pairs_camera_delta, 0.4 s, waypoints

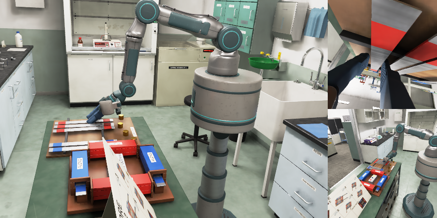R -366 62 1440, -75 66 2, 29 35 -89, 34. Base. Camera 1492, 6 -94 -35

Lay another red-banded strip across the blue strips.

position x=+1 y=+1 z=+0 grip=-34
